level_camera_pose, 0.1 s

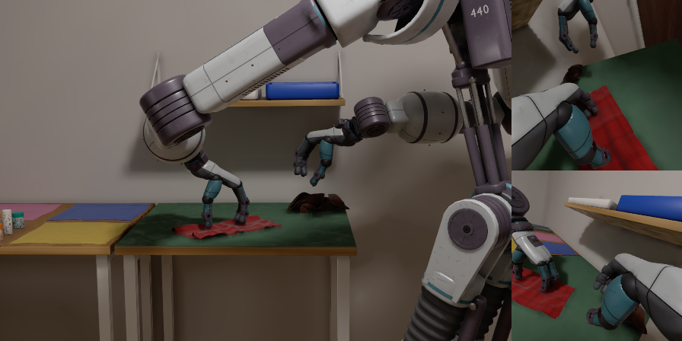R 140 304 2036, -38 92 11, -52 -31 79, 44, tips 21 26 153, 30 90 154, 6 91 154. L -89 413 1971, 0 100 0, -80 0 -59, 83, tips 21 -6 153, 30 -110 155, 6 -110 155. Base. Camera 1202, 0 14 99, 100 1 0
R535576759462592511448469579044t500500500i500500500m500500500 L478603743500600500420500441083t500500500i500500500m500500500 B500500500

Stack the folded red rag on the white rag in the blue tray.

Rt500501500 L478604743500600500420500441084
